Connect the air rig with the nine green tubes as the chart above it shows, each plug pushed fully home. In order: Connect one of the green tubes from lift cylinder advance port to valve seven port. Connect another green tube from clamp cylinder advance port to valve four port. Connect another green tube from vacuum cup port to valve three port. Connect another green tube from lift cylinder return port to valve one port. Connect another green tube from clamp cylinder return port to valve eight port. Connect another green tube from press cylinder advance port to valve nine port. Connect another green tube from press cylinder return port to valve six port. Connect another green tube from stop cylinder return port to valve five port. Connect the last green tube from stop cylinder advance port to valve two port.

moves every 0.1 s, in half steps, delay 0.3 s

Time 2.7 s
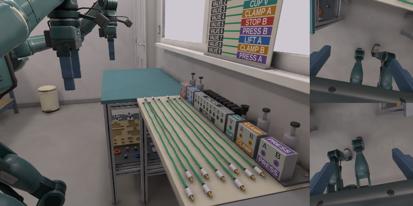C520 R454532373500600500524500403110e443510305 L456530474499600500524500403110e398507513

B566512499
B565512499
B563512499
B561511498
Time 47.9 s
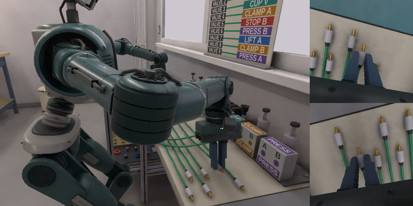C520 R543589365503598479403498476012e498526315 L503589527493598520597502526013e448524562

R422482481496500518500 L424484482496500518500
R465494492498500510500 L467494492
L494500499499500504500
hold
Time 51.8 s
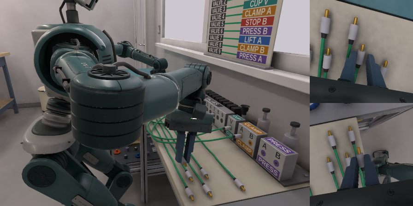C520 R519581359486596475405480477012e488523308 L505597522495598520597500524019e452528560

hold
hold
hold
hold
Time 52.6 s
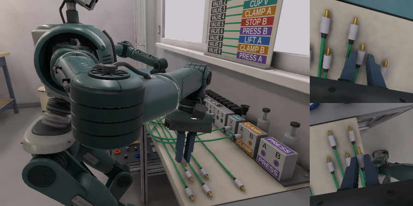C520 R519581359485596475405480477012e488523308 L505597522495598520597500524019e452528560

hold
hold
hold
hold
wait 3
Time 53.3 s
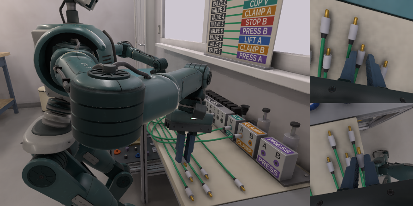C520 R519581359485596475405480477012e488523308 L505597522495598520597500524019e452528560

hold
hold
hold
hold
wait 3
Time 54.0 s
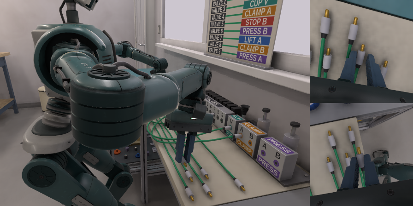C520 R519581359485596475405480477012e488523308 L505597522495598520597500524019e452528560

hold
hold
hold
hold
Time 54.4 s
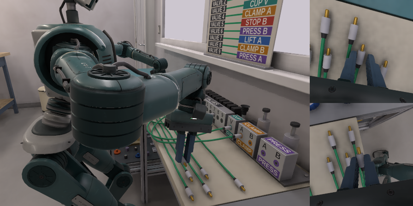C520 R519581359485596475405480477012e488523308 L505597522495598520597500524019e452528560

hold
hold
hold
hold
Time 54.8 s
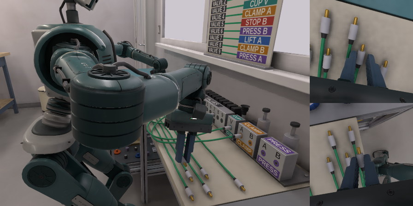C520 R519581359485596475405480477012e488523308 L505597522495598520597500524019e452528560

hold
hold
hold
hold
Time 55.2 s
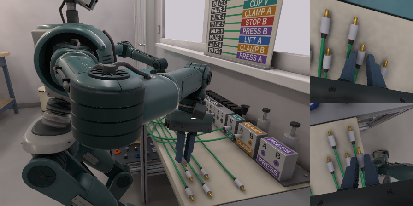C520 R519581359485596475405480477012e488523308 L505597522495598520597500524019e452528560

L502502500500500500481
hold
hold
L500502500
L500500500
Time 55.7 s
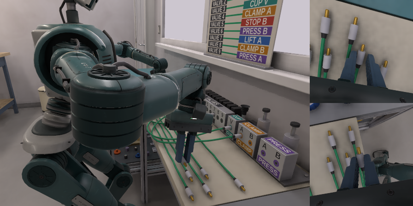C520 R519581359486596475405480477012e488523308 L505597522495598520597500524014e452528560

R500496500 L499484504
R500492500 L496464507
R494490499 L484450506500500502500
R487490495500500502500 L468446503499500506500
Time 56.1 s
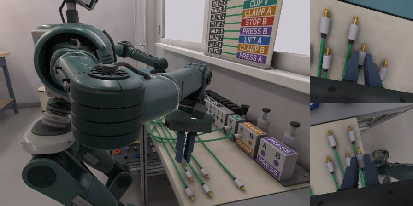C520 R519581359485596475405479477012e488523308 L505597522495598520597500524012e452528560

R474490490499500506500 L442454492497500514500
R462492487498500510500 L418468482495500521500
R457494483497500512500 L401474476494500523500
R453494483497500512500 L393476474494500525500e463488510
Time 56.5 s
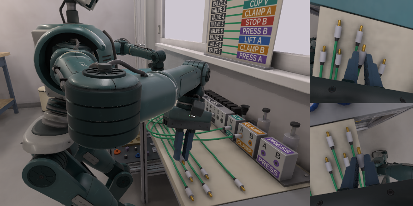C520 R517579358484596475405478477012e487523308 L500586523492598519597503524012e448525562

R452492484498500510500 L393478474494500525500
R454492485496500509500 L397478473494500525500
R461494493496500509500 L416480472494502523500
R468494503498496510500 L440484469495506519500
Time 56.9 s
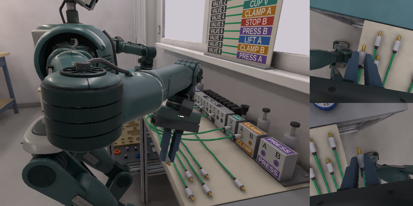C520 R507577355477594473407471477012e482522305 L478580518476596515595520523012e440522564

R478492515498484510500 L466488469496516516500
R486492525498474510500 L489490471499526512500
R493494537499470506500 L504492474498530508500e559490487
R501496549501472504500 L517496481497528503500e550480487
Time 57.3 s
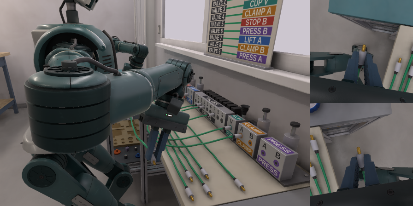C520 R499575354471591470410464475012e479522304 L462576512462592513592535519012e436522565

R512498569504474501500 L530498495496526499500e533478489
R523500586507474498500e589496565 L542500506495526495500e518476494
R528502597509472496500e592478578 L548502514494528492500
R531502604511470496500e584462586 L553502519494532490500
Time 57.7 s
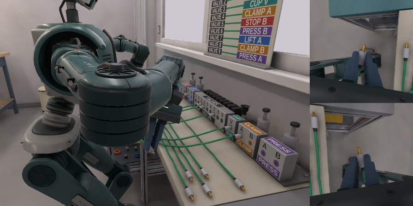C520 R498574364475590464419460457012e490523310 L464574507462590521592540498012e448520562

R533500604511468496500e575454592 L555502519494532490500
R535500605512466495500e563466597 L555502519494532490500
R534502607512468495500e553482597 L555502519492532490500
R534504607512468495500e542494590 L555502519492532490500
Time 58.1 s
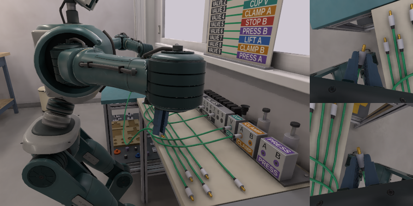C520 R504575385485593465430465437012e510519327 L475575510472593524591534475012e450517561

R534502607514468495500 L555502519494532490500
R532502606514468495500 L555502519494532490500
R534502607512468495500 L555502517494532490500
R534502607511468496500 L554502517494534490500
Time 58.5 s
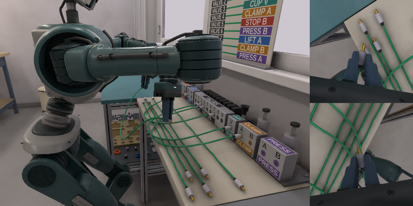C520 R512575409497595470447473419012e523514349 L487575514484596524584526452012e450517561

R534502607511466496500 L554500517494534490500e496492501
R534502607512466495500 L555500517494532490500e495496503
R532502606512468495500 L555502517494532490500e495508503
R532502606512468495500 L554504517494532492500
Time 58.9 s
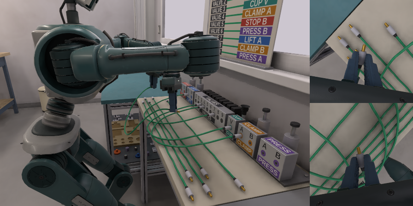C520 R519576432506597478468481407012e527515368 L499576518497598522570518431012e449518561

R532502606512468495500 L554502517494532492500
R534500609512468495500 L554500517492532490500
R534502607512468495500 L554500517492532490500
R533504602511468496500 L552500516494530490500
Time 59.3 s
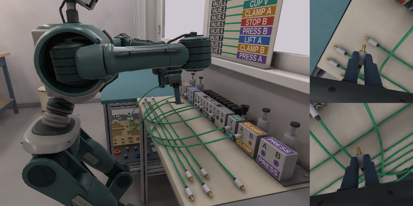C520 R527576456515598488492490401012e527515386 L511576522508598516552510415012e449518561

R534512590511472496500e480524557 L546500513496526491500
R536520572509478496500e483528547 L539500509496522493500
R537532544505488497500 L527500507497514497500
R534542521 L516500504
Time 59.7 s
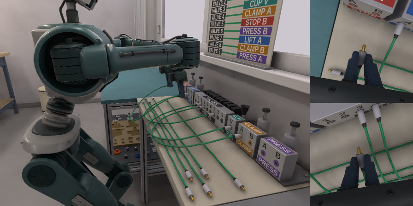C520 R534577479519598500516497401012e524517402 L523576526517598508531502405012e449519561

R527538507 L508500502
R520526503502500500500 L506500501
R510514500
hold
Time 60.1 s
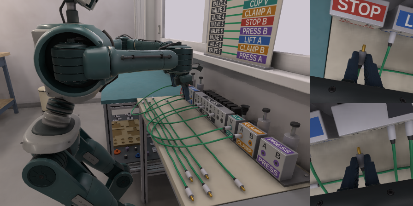C520 R541584488520598504523499403012e520522411 L528577527520598504523499403012e451520561

hold
hold
R506498499
R512498501
R512498503
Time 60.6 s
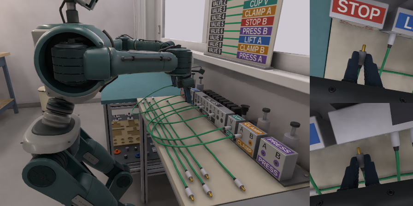C520 R542586488520598505523500403012e520524411 L529577527520598504523499403012e452520561

R511500505
R511500505
R510500502
R514500503
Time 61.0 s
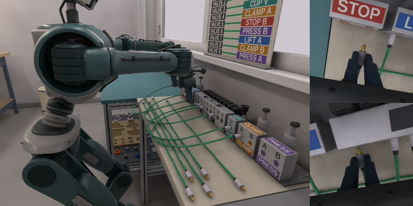C520 R544586488520598505523500403012e519524412 L529577527520598504523499403012e452520561

R518500502
R522500503 L500500500
R524500504
R522500503
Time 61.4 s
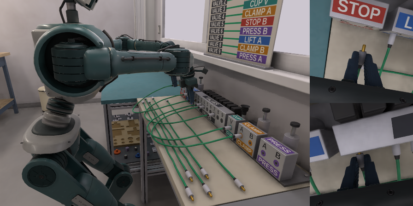C520 R547586489520598505524500403012e518525414 L529577527520598504523499403012e452520561

hold
R508500500
R504500499
R500500498
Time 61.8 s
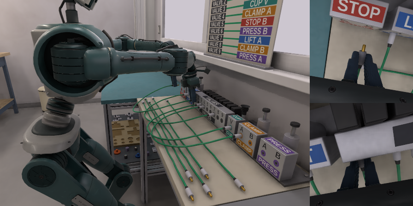C520 R549586490519598504523500403012e517525415 L528576527520598504523499403012e451520561

R499500498
hold
hold
R499500498498500500510
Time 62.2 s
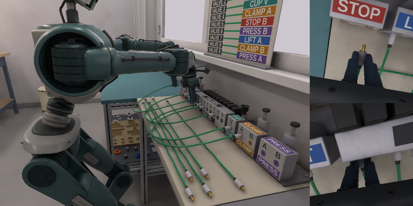C520 R549586489520598505524500403012e518525414 L529577527520598504523499403012e451520561

R499500498498500500508
hold
hold
R496492501
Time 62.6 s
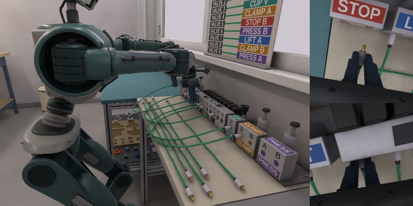C520 R548586489520598505524500403017e518525414 L529577527520598504523499403012e451520561

R492476498
R488462497500502500500
R481456493500506500500
R482460481500508500500 L502500492
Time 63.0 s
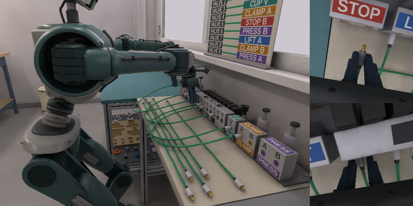C520 R548586489521598504524499403020e518524414 L529577527520598504523499403012e451520561

R488468462500508500500 L508500477
R497480442500510502500 L512502458502500500500
R506490423500512502500 L516502440
R509494412500512500500 L519504428e549494475
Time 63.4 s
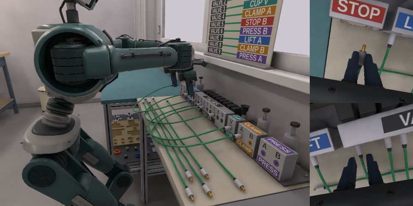C520 R545577487521598504520499402020e520519411 L529577526520598504523499403012e452520561

R510494408500512500500 L521504421500500498500
R510494414500512500500 L522506427
R507496426500510502500 L522514444
R505496444500508502500 L522524466
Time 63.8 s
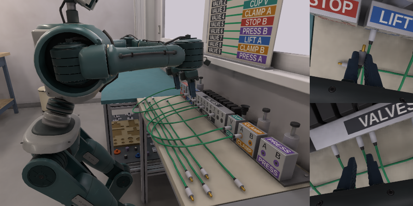C520 R545574471521598502512500401020e526517395 L532577514520598505523500403012e461519556

R505496460500506500500 L520536486
R503498478 L515534499
R500500492 L512526503
L507514504
